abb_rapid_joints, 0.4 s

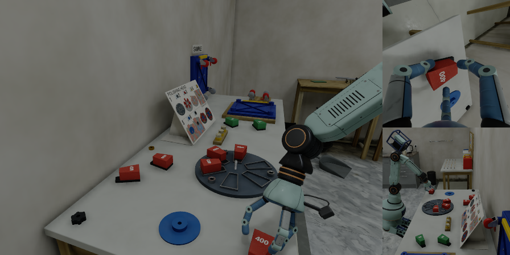R joints -3 -7 132 52 40 -77, 353 145 57, 19 52 -83, 73 49 48, 67, tips 0 -34 147, 28 16 146, -51 29 147. Torso joints 87. Base. Camera 396 573 499, 31 -88 -36, -94 -34 0
MoveAbsJ [-2.7,-7.2,132.4,51.5,39.9,-76.5], vmax, fine, tool0;
g_MoveTo 67.2;
Set_thumb [0.0,-34.0,146.5];
Set_index [27.7,16.5,146.1];
Set_middle [-50.7,29.1,146.7];
Set_torso [87.0];
Set_base [0.0,0.0,0.0];

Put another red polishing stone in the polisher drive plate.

MoveAbsJ [-2.7,-4.6,133.8,55.5,37.4,-81.7], vmax, fine, tool0;
g_MoveTo 67.0;
Set_thumb [0.0,-34.6,146.4];
Set_index [27.6,16.4,146.1];
Set_middle [-50.6,29.5,146.7];
Set_base [-0.1,-0.1,0.0];
